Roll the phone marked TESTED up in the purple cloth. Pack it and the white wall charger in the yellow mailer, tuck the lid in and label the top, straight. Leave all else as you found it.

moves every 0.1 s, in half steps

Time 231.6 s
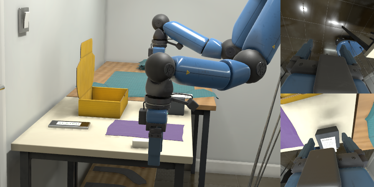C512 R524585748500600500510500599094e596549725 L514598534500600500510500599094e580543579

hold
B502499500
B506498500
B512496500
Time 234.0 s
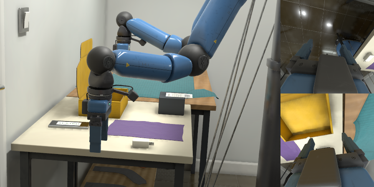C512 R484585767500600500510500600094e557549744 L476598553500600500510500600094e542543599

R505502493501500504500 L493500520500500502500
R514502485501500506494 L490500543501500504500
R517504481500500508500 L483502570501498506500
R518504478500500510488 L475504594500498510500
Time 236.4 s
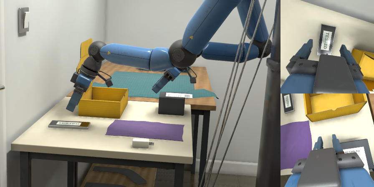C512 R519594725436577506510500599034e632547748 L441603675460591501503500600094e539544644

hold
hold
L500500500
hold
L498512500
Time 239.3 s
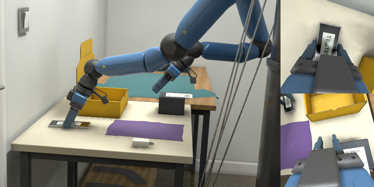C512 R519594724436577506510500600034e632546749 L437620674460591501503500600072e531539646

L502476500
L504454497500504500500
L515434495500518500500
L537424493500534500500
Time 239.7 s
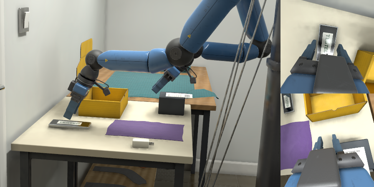C512 R519594724436577506510500600034e632546749 L440609674460591505512500599072e536543644

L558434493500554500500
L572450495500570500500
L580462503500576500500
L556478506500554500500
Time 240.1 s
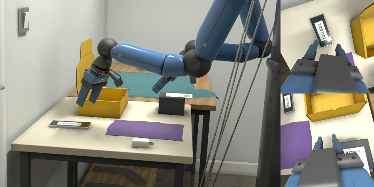C512 R520594724436577506510500600034e632546748 L455598674466591524558500581062e550551636

L521494504
hold
hold
L492502500500490498505
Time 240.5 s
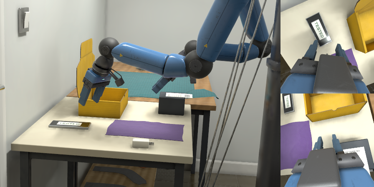C512 R519594724436577506510500600034e632546749 L456598674468591524561500579062e551551636

L482506499499478494516
L465512500496464491500
L453516501494450489529
L445522502493440485500
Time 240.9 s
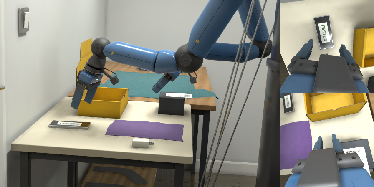C512 R520594724436577506510500600034e632546749 L448601674469594512533499594092e543547640

L445528502495440485503
L458544502496456491500
L476560501499478494500
L487562498500492498500
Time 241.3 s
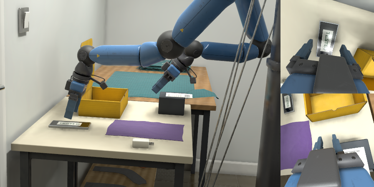C512 R519594725436577506510500600034e632546749 L439612674475597502506500600094e528537646

L491554498
L496542501
L498530500500500500468
L500516500
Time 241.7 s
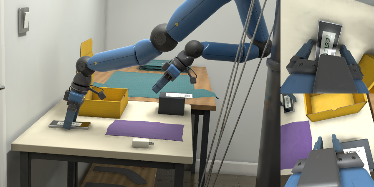C512 R519594724436577506510500600034e632546749 L439620674475597501505500600094e523532648

hold
hold
hold
hold
hold
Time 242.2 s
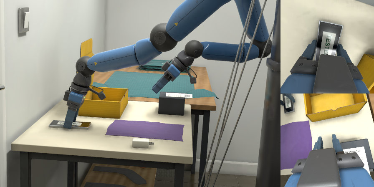C512 R520594724436577506510500600034e632546749 L439620674474597501505500600072e522532648

hold
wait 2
L500480500
L502456500500502500500
L514438497500514500500
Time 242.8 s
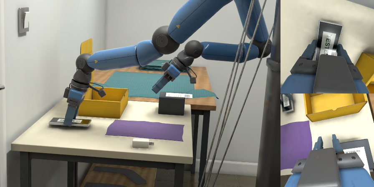C512 R519594724436577506510500600034e632547749 L439616674475597501506500600072e525534647

L529430492500528500500
L547434491500546502500
L566446492500564500500
L577458500500574500500
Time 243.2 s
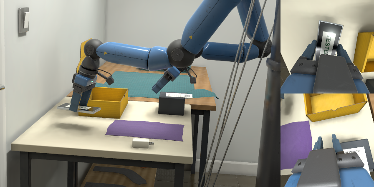C512 R519594724436577506510500600034e632547748 L449602673476597510539500592072e539545641

R500500500 L581464509500576500500
L583472519500576498500
L582478527500578498500
L584486537500578500500
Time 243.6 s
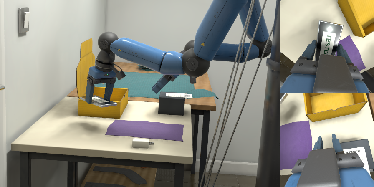C512 R519594724436577506510500600034e632547748 L467596676485597521583500556072e550551637

L586494547500576500500
R500500500 L581500552500570498500
L573504551500562498500
L557506542502548500500
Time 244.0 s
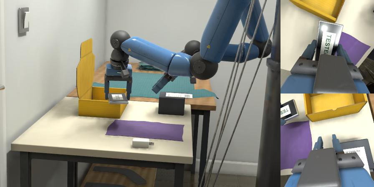C512 R519594724436577506510500600034e632547748 L485595687498597525600500506072e557553638

R500500500 L537504532502532500500
L519502517500518500500
hold
hold
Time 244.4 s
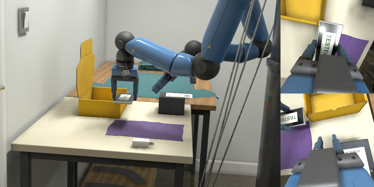C512 R519594724436577506510500600034e632547748 L490596691502597526599500490072e558553639

hold
hold
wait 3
B499501500
B492505499
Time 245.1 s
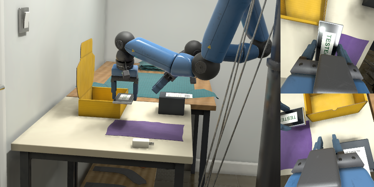C512 R520595724436577506510500600034e632547748 L490596691502597526599500490072e558553639

L500498500 B481512498
B471519497
B464523497
B460525496
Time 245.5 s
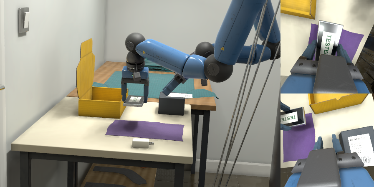C512 R532595715436577507511500599034e643547740 L502596682503597525599500489072e568553631

B461525496
B466522497
B475516498
L493502505500500498500 B486509498
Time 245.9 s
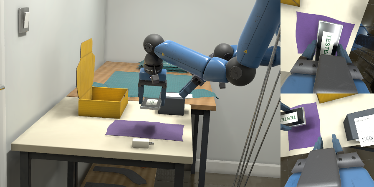C512 R547594705436576508512500599034e658547728 L516596672502597526599501488072e582553620

hold
R495504505
hold
hold
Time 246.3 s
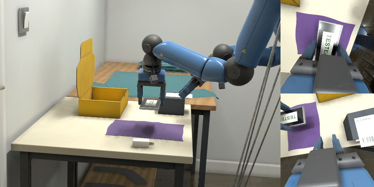C512 R545595706436577507512500599034e659547727 L515597673503597526599500488072e582553620

hold
hold
L504498497
hold
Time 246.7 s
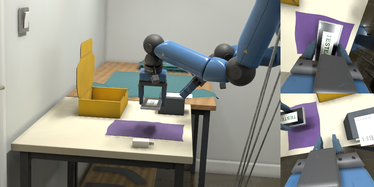C512 R546594705436577508512500599034e659547727 L516596672503597526599500488072e583553619

hold
hold
L500516500
L500534498
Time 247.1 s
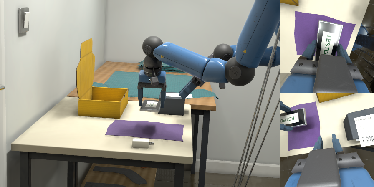C512 R546595706436577508512500599034e659547727 L515598673503597526599500488072e583553619

L500552498
L500566498
L498572498
L498568498
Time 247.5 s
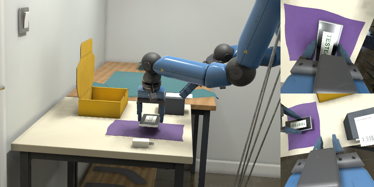C512 R546595706436577508512500599034e659547727 L515614673504597526599500488072e583553619

L498550498
L500530500
L500512500
hold
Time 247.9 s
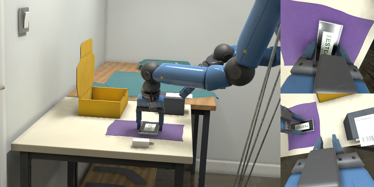C512 R546595706436577508512500599034e659546727 L515620673503597526599500488072e583553619

hold
L502498500500500500514
hold
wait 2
L500500500
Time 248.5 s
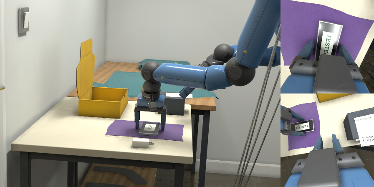C512 R546595706436577508512500599034e659546727 L515620673503597526599500488086e583553619

hold
L500496500
R499508494 L500478500500498500500
R499514486 L504462497500494502492
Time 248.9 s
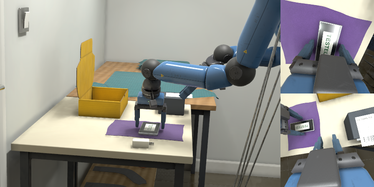C512 R546596705436577508512500599034e659547728 L515617673502597526599500489086e583553619

R499516484 L516464487507474505500
R499518484 L528478476512450510483
R499526474 L537492469517436513500
R500536465 L540500464519430513491
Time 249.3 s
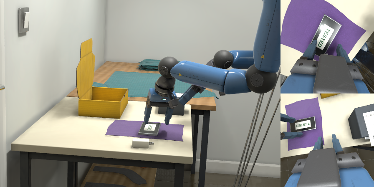C512 R546600701436577508512500599034e655548731 L520613668487594532597506521069e598557611

R499540464 L540504462519426513500
R497542464 L540504462517426515490
R496540468 L540504462517428515500
R497534474 L537504460519432513491
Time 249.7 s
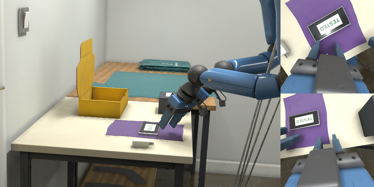C512 R545610692436576508512500599034e647550733 L530613658456586527565509575043e619556598

R499532476 L535504461517434513500
R500530478 L536502463517438513500
R499526484 L534506465514442512494
R499522492 L531512468514446510500
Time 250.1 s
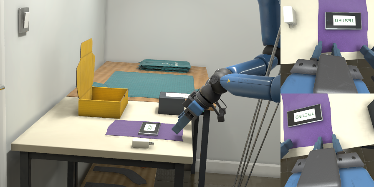C512 R545616688436576508512500599034e643552733 L538615650439578513524503597035e626552586

R500518498 L522518476509460506500
R500518500 L510528488505482503500
R500512500 L502526498
L500514500
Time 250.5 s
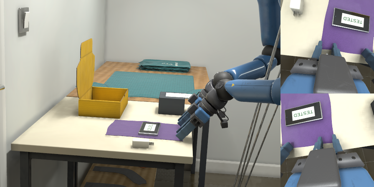C512 R545619688436576508512500599034e642552732 L540619648436576508512500599034e624552583

hold
hold
R500506500500500498490 L500506500500500498490
R500504498500500498490 L500504502500500498490
R501504496500500498490 L501504506500500498490
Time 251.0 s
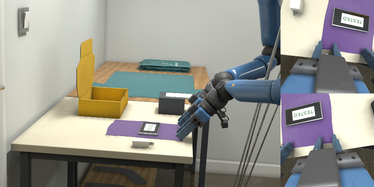C512 R545619688436576508512500599034e642552732 L540619649435576508512500599028e624552583

R499504494 L501504508
R499504492 L501504506500500498490
R499504492500500498490 L499504506500500498490
R499504494498500498490 L500504508502500498490
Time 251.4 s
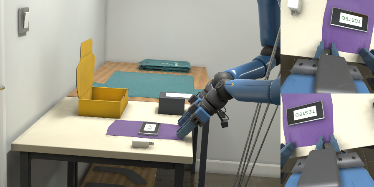C512 R544619686436576507512500599024e641553732 L540619650436576508512500599020e623552583

R499504494496500499490 L500504508504500497500
R501504494494500499490 L499504506506500499493
R499504494494500499493 L499504506506500499493
R499504496496500501493 L501504504504500497500
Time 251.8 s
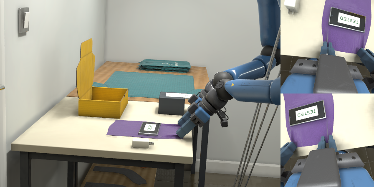C512 R544619685436576505512504599014e641552732 L540619651436576510512496599005e623552583

R500504498498500500493 L501504504502500498495
hold
R500504500498500498495
hold
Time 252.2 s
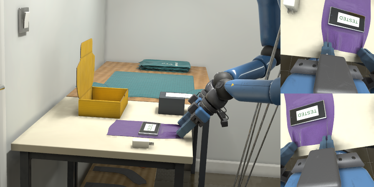C512 R544619684435576504512505599005e641552732 L541619652436576511512496599002e623552583

hold
hold
hold
hold
hold
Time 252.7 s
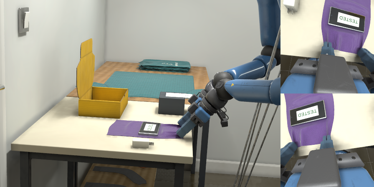C512 R544619684435576504512506599002e641552732 L541619652436576511512496599002e623552583

R490490502501498496500 L488490500501500494500
R478476504500498490500 L476478502500500490500
R464468505497500484500 L467470506499500486500
R458470504498500478500 L458468506496502478500
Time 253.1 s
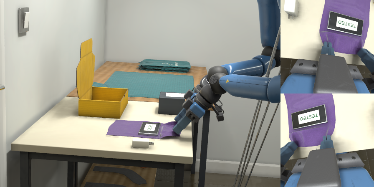C512 R540615685441581502512505599002e640553727 L536615652441580511511495599002e623553587

R452474505497500474500 L452472505495502472500
R450480505496498468500 L448480506496500468500
R448488506497498462500 L449488508495500462500
R446494506496498458500 L447494508494502458500
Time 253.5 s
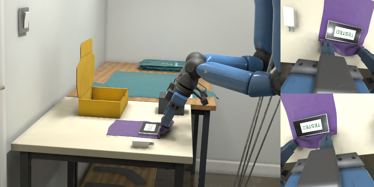C512 R531610686458591500511505599002e626557716 L527610653459591509511495599002e612557602

R446502506496498458500 L446502506496502458500
R446508506496498458500 L446508506496502458500
R449514508495498460500 L449514508495502460500
R452520507495498464500 L450520505495502464500
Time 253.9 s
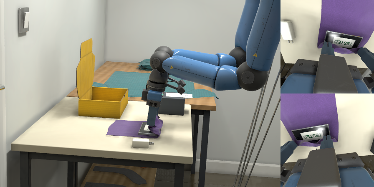C512 R517612687493600495511505599002e599555709 L513612655494600506512495599002e588555615

R460520505497500472500 L460518503497502472500
R468514504498500478524 L470512504496500478524
R484506501 L484506503498500488500
hold
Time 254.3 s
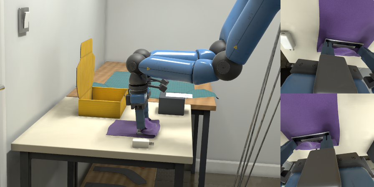C512 R510615688510599493512505599006e583549707 L506615656511599503511495599002e572549621

R504498499500500500500 L504500499
hold
hold
R496502503 L496500501
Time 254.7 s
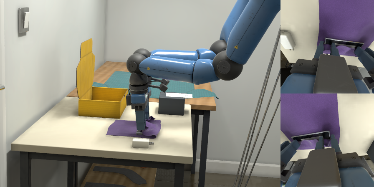C512 R511615688510599493512505599026e583549707 L507615656511599504511495599026e573549621

R483500505 L484500499
R469496510500500502503 L469498498
R466496513504500511500 L449496499499500506500
R462500515506500521506 L427498500499500514506
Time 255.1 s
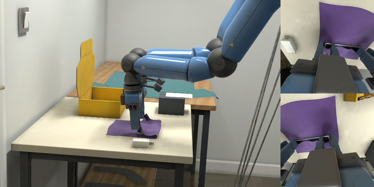C512 R505615690507600495512504599026e579548707 L500615656509600503512496599026e567547623

R432502519507500527500 L406500499499500525500
R400504523509502529508 L396504499498500533508
R392508520509502525500 L407510501500500531500
R406514518505500517500 L429518501501500524500
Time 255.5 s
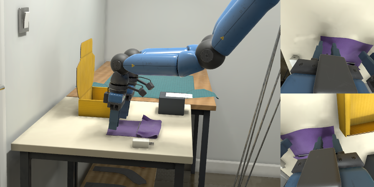C512 R486616695487599501512501599034e571543706 L479616656489599502512499599034e558541625

R443522511502500510500 L461524499499498514500
R482528503 L490526500
R502520500500500502500 L502516500500500502500
hold
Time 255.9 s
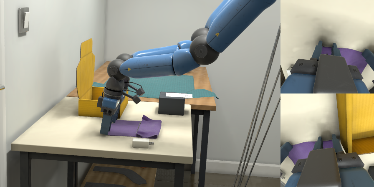C512 R479620696483598502512500599034e564538706 L474620656483599502511500599034e555538627

hold
hold
R500498500 L500498500
R502494500 L502492500
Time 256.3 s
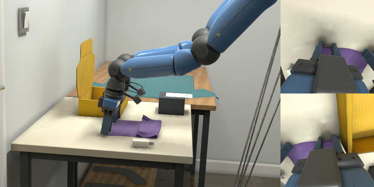C512 R479620696483598502512500599034e565539706 L474620655483599502511500599034e555539626

R506494501 L506494501
R508496500 L509498502
R508504500 L508504500
R502508500500500500493 L504508501500500500493
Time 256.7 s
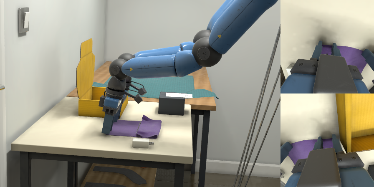C512 R480620696483599502512500599034e566540706 L475620656483599502511500599034e557540626

R500508498 L500508502
R499506496500500500490 L499504504500500500490
R499506494 L501504506500500500490
R499506494500500500490 L501504506500500500490
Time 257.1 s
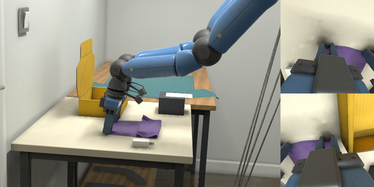C512 R480620695483598502512500599025e566539705 L476620656483598502511500599019e556539627

R500506492500500500490 L501504506500500500493
R500506492500500500492 L501504506500500500493
R500506492498500498500 L501504508
R500506492496500499495 L501504508504500499495
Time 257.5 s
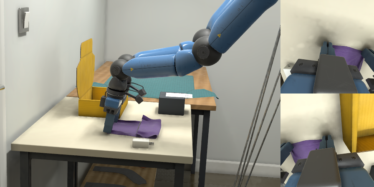C512 R480620693483598501512501599006e565539705 L476620658483598502511500599006e556539627

R500506492496500501500 L500504508506500499500
R501506494494500501500 L501504508506502499500
L501504506
R502506498 L500504502502500500500
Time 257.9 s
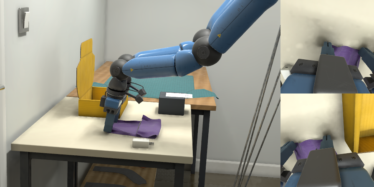C512 R480620692482598498512504599002e565539705 L476620659483598506512496599003e556539627

R502506498498500498500
hold
hold
hold
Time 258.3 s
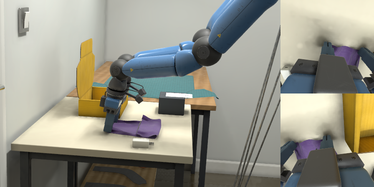C512 R480620692482598498512505599002e565539705 L476620660483598506512496599003e556539627

R510492498500500502500 L508490500500500502500
R518478497501500506500 L518478499501500506500
R526466495500500512500 L528466497502500510500
R536462495501500514500 L536462495503500514500
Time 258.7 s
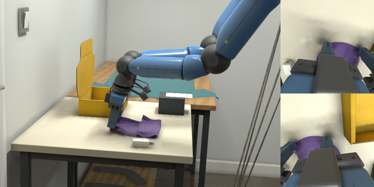C512 R484615692477597498512505599002e574545706 L480615659478597507512496599002e564545624

R544464496503500518500 L544464496501498518500
R546468493504502522500 L546468495502498522500
R548476493502502524500 L548476495503500526500
R550482495503500526500 L550482493503500526500
